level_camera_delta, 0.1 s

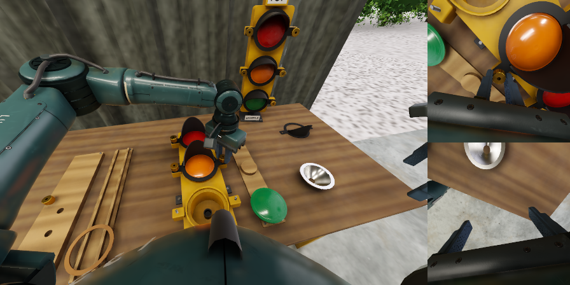R 463 286 186, -1 100 -1, 65 1 76, 110. L 31 361 307, 0 100 0, -75 0 66, 23. Base. Head 3 44. Camera 1307, 0 69 72, 100 0 0

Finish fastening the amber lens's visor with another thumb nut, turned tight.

R499500500500500500500 L497500499500558500477 B500500500 E500500
